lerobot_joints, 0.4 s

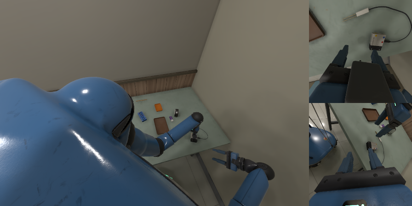R joints 4 16 78 52 -103 43, 508 -77 137, -12 78 -62, 67 53 53, 47. L joints -10 16 86 0 -102 40, 528 140 96, 0 1 -100, 50 -87 -1, 72. Torso joints 782. Base. Camera 83 57 885, 44 48 -76, 74 -67 0
{"right_j1.pos": 4.3, "right_j2.pos": 16.2, "right_j3.pos": 78.2, "right_j4.pos": 51.7, "right_j5.pos": -103.2, "right_j6.pos": 43.2, "right_grip.pos": 50, "left_j1.pos": -9.8, "left_j2.pos": 16.1, "left_j3.pos": 86.3, "left_j4.pos": -0.4, "left_j5.pos": -102.4, "left_j6.pos": 39.6, "left_grip.pos": 77, "t1.pos": 782.3, "forward.pos": 0.0, "left.pos": 0.0, "turn_left.pos": 0.0}

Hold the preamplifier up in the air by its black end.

{"right_j1.pos": 9.6, "right_j2.pos": 14.3, "right_j3.pos": 77.0, "right_j4.pos": 60.2, "right_j5.pos": -102.0, "right_j6.pos": 45.2, "right_grip.pos": 50, "left_j1.pos": -16.5, "left_j2.pos": 21.8, "left_j3.pos": 74.8, "left_j4.pos": 0.0, "left_j5.pos": -96.6, "left_j6.pos": 51.5, "left_grip.pos": 77, "t1.pos": 782.3, "forward.pos": 0.0, "left.pos": 0.0, "turn_left.pos": 0.0}
